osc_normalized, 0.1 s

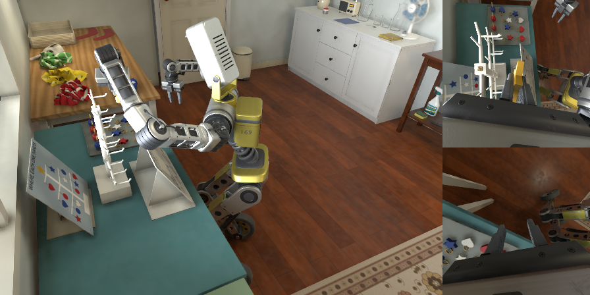R 351 -345 170, -9 -5 -99, -97 25 7, 45. L 422 196 475, 16 -50 -85, -95 -30 -1, 12. Base. Camera -92 1265 1026, 9 -81 -58, -99 -13 2

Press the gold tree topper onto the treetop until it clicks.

[0.000, 0.000, 0.000, 0.000, 0.000, 0.000, 0.17, 0.094, -0.016, 0.013, 0.045, 0.020, 0.107, 0.99, 0.000, 0.000, 0.000]
